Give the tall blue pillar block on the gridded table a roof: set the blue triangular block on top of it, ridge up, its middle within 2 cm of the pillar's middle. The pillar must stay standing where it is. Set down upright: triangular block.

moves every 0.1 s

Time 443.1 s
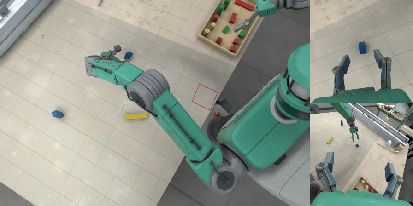C580 R571682360413549501497492600116e691671399 L461762349536579549580500440064e499668284

L500497497
hold
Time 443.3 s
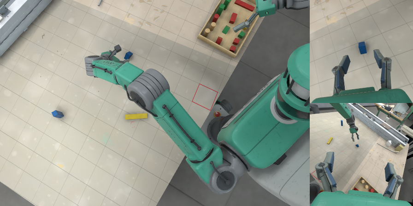C580 R571682360413549501497492600116e691671399 L461762349536579549580500440064e499668284

hold
hold
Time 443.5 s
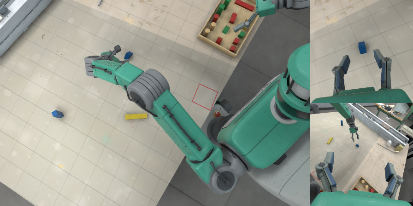C580 R571682360413549501497492600116e691671399 L461762349536579549580500440064e499667284

L505507504
L509515509
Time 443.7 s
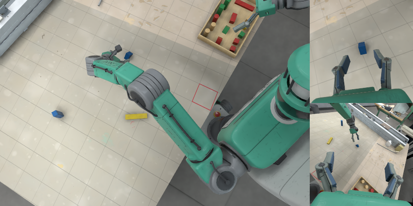C580 R571682360413549501497492600116e691671399 L463764350536579549580500440064e499668284

L512521513
L512521513
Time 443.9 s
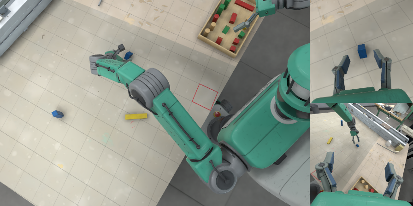C580 R571682360413549501497492600116e691671399 L465769353536579549580500440064e499672286

L510519511
L507514508
